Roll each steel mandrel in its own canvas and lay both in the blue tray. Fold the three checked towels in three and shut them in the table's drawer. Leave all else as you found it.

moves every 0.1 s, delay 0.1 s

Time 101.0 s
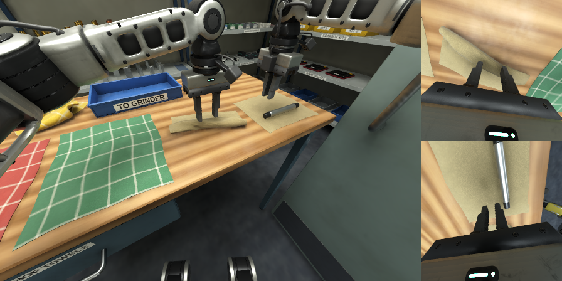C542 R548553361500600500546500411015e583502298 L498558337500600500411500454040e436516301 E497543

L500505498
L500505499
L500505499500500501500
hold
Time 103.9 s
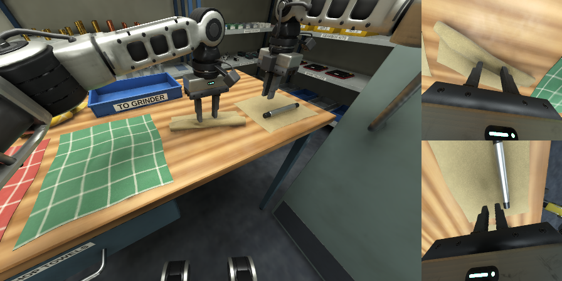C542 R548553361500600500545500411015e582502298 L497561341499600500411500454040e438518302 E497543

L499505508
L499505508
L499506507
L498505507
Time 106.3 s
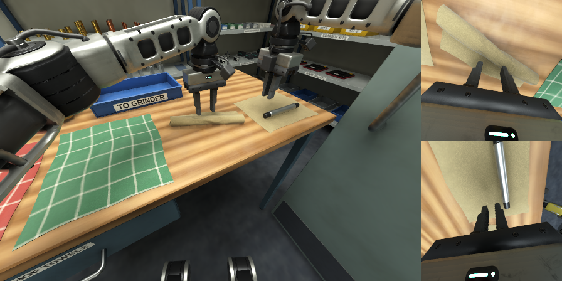C542 R548553361500600500545500411015e583502298 L496561350500600500411500454040e443518302 E497543

L500494500
L500496500
hold
hold
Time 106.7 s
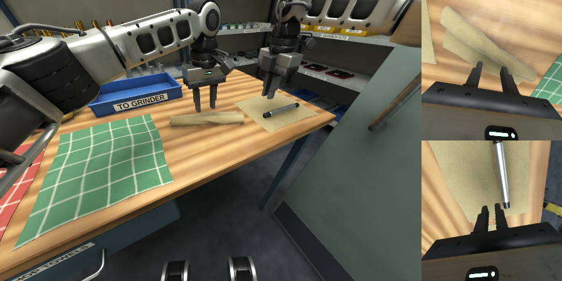C542 R548553361500600500546500411015e583502298 L496558350500600500411500454040e444517302 E497543

hold
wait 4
L501501496
L501501492500499500500
L502500487
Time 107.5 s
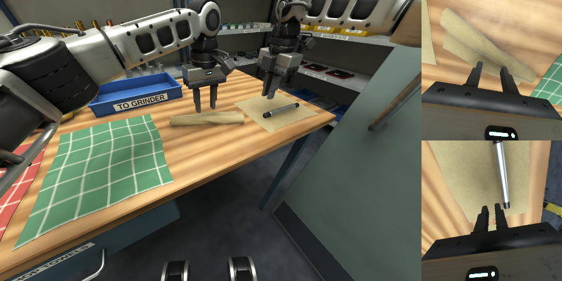C542 R548553361500600500546500411015e582502298 L496558349500600500411500454040e443517302 E497543

L502500484500499500500
L502500485
L502501488499499500500
L501502493
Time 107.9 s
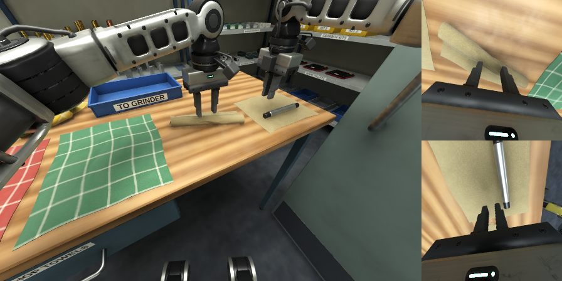C542 R548553361500600500546500411015e583502298 L497558343500600501412500453040e440518302 E497543

L501503497
L501504498
L500505498
L500505499
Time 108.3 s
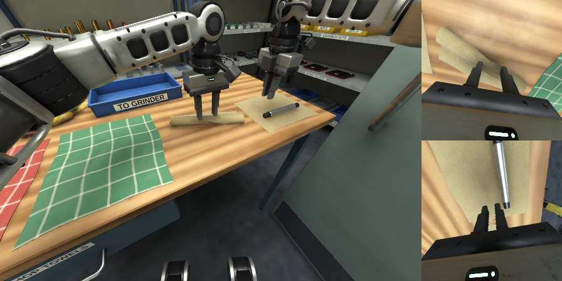C542 R548553361500600500545500411015e583502298 L498560341500600500412500452040e439518302 E497543

L500504500
hold
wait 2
L500501500
L500502500
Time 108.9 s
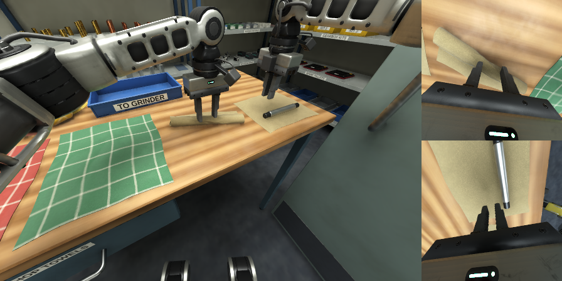C542 R548553361500600500546500411015e583502298 L497561341500600500412500452040e438519302 E497543

L500503500
hold
L500504500500500500500
hold
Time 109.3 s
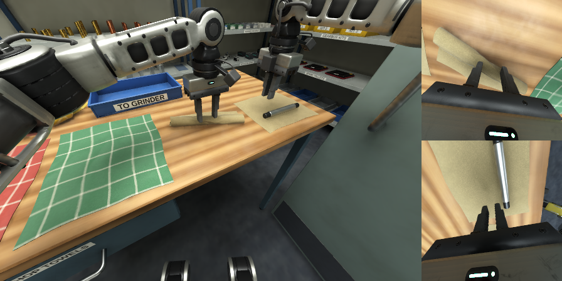C542 R548553361500600500546500411015e583502298 L498561341500600500412500453040e438520302 E497543

L499504502
L499504505
L499505506
L498505506
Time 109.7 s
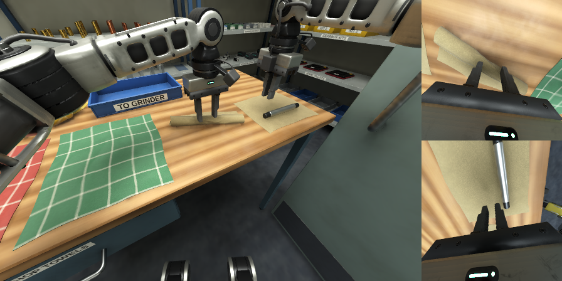C542 R548553361500600500546500411015e583502298 L498561342501600500412501453040e439520302 E497543

L498505506
L498505506
L498505506
L498505506
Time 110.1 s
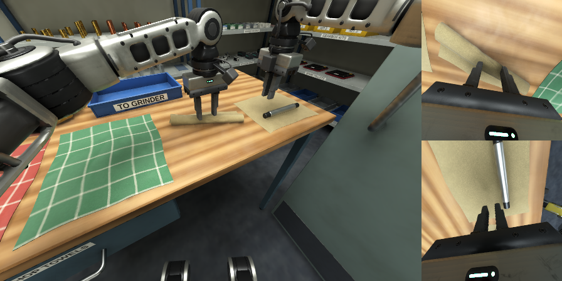C542 R548553361500600500546500411015e583502298 L497562345501600500412501453040e440520302 E497543

L498506507
L497506507
L497506507
L498506507
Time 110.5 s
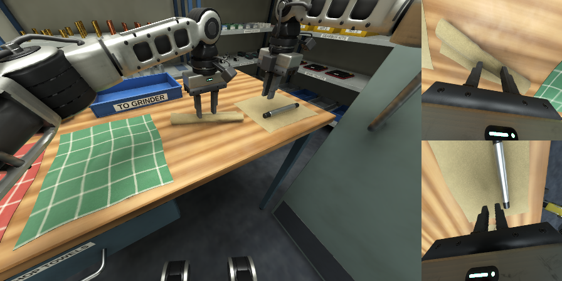C542 R548553361500600500545500411015e582502298 L497561347501600500412501453040e441520303 E497543

L498506507
L497505507
L497505507
L498505507
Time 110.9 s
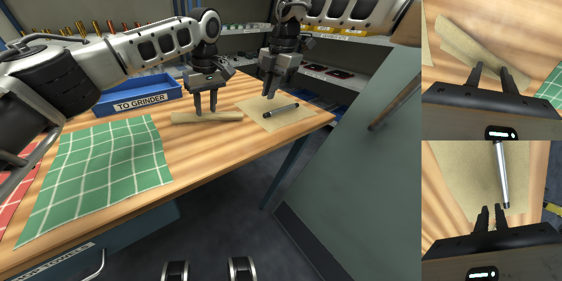C542 R548553361500600500546500411015e582502298 L496561349500600500412500453040e443520303 E497543

L499505507
L498505507
L498505508
L498505508
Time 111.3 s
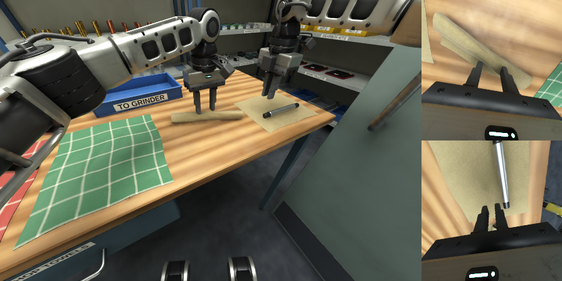C542 R548553361500600500545500411015e582502298 L496561352500600500412500452040e445520303 E497543

L499505506
hold
hold
hold
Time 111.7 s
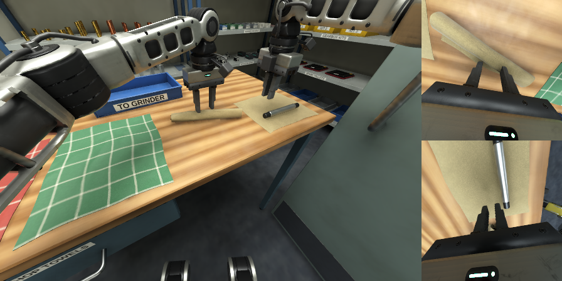C542 R548553361500600500546500411015e583502298 L495561354500600500412500453040e447519302 E497543

hold
L500504500
L500503500
L500502501
L500501501
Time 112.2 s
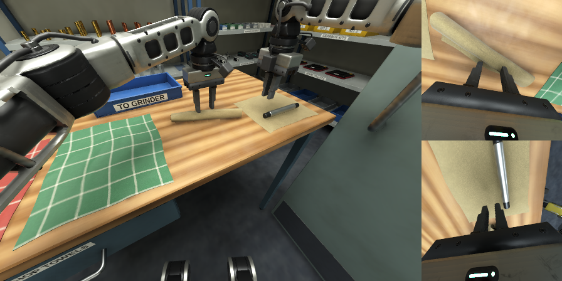C542 R548553361500600500546500411015e583502298 L495561354500600500412500453040e447519302 E497543

L500500500
L500499500
L500496500
L500494500
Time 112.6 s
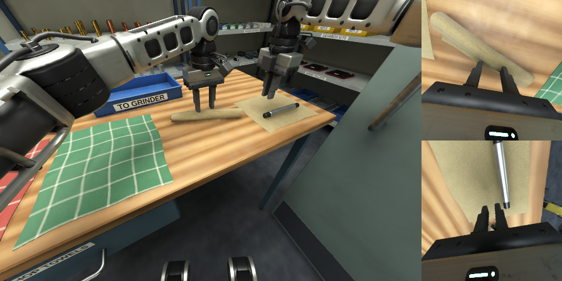C542 R548553361500600500546500411015e583502298 L495561354500600500412500452040e447519302 E497543

L500493500
L500493500
hold
hold
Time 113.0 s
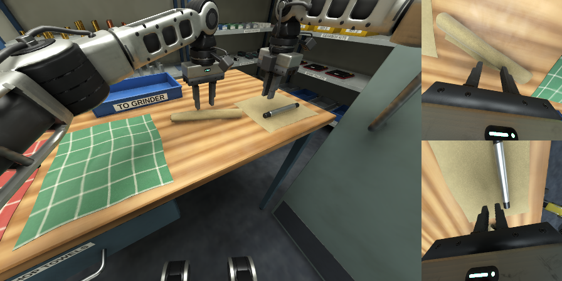C542 R548553361500600500545500411015e583502298 L495558354500600500412500452040e448518302 E497543

hold
L500500497
L501500493
L501500490500501500500
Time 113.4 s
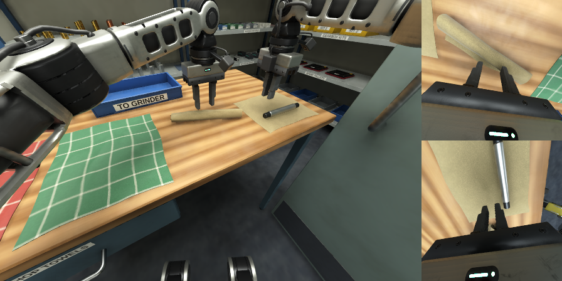C542 R548553361500600500546500411015e582502298 L495558353500600500412500453040e447518302 E497543

L502501488
L502501489
L501500491500501500500
L501501494
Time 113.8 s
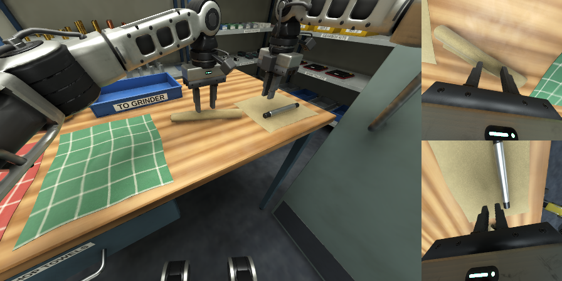C542 R548553361500600500546500411015e583502298 L496558349500600500411500454040e443518302 E497543

L501503497
L500505499
L500505499
L500504499
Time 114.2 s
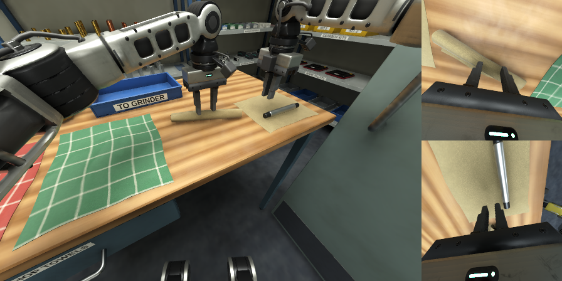C542 R548553361500600500545500411015e583502298 L496560347500600500411500454040e442520302 E497543

L500504499
hold
hold
hold
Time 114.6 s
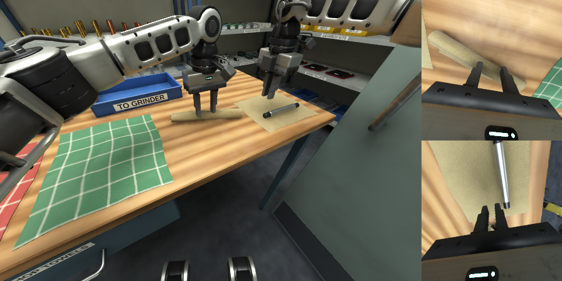C542 R548553361500600500545500411015e583502298 L496561347500600500411500454040e442520302 E497543

L500501500
L500502500
L500503500
L500503500
hold
L500504500
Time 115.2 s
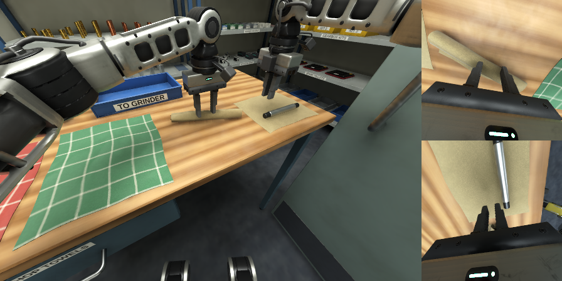C542 R548553361500600500546500411015e583502298 L496561347500600500411500454040e441520303 E497543

L500504501
L499505504
L499505506
L499504506
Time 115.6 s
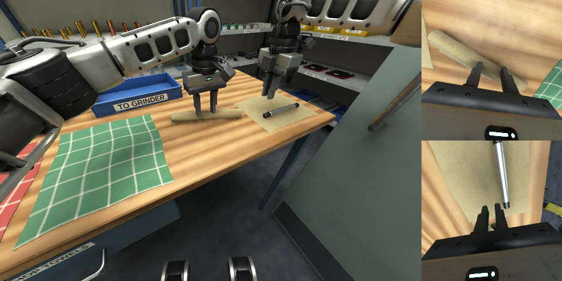C542 R548553361500600500546500411015e583502298 L496561348501600501411501454040e442521303 E497543

L499504505
L499505505
L498505506
L498505507
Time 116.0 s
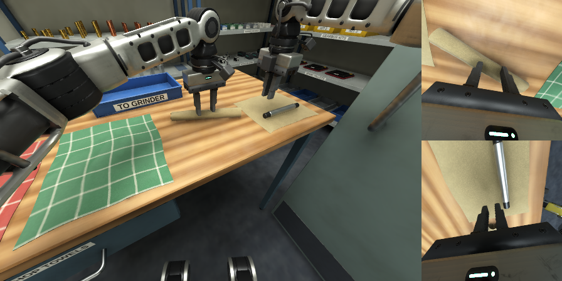C542 R548553361500600500546500411015e583502298 L496561350501600500411501454040e444521303 E497543

L498505507
L498505507
L498505506
L498505506
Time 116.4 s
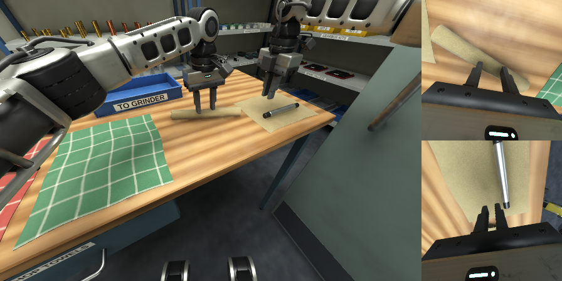C542 R548553361500600500546500411015e583502298 L496561353501600501411501454040e446520303 E497543

L498505506
L498505506
L498505506
L498505507
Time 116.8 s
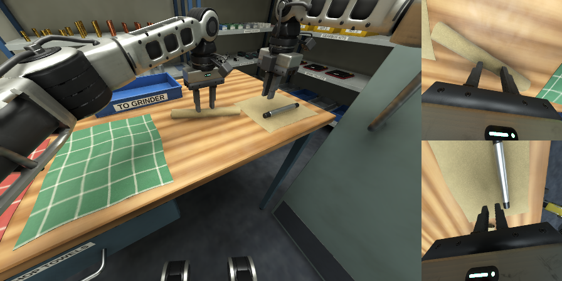C542 R548553361500600500545500411015e582502298 L495561355500600500411500454040e448520303 E497543

L499504507
L498505507
L498505507
L499505507
